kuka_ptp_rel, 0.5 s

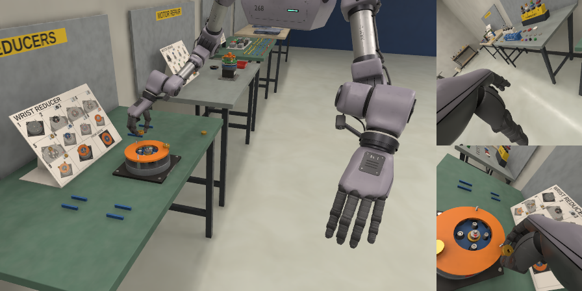R joints -31 31 101 6 -36 36, 313 -456 126, 0 0 -100, 96 -27 0, 20, tips 15 28 124, 22 63 125, 5 64 125, -12 43 57, -28 40 52. L joints 22 23 86 23 -72 -2, 592 425 300, 0 0 -100, -100 0 0, 96, tips 15 12 123, 26 -105 124, 5 -106 125, -16 -106 122, -40 -102 103. Torso joints 732. Base. Camera 1125 490 692, -73 -50 -46, -57 82 3

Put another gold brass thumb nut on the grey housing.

R: PTP_REL {A1 4.47, A2 -0.82, A3 -2.96, A4 6.32, A5 0.18, A6 -10.36}
R: GRIP(5.9)
R: SET_little({little_x 0.0, little_y 0.2, little_z -1.2})
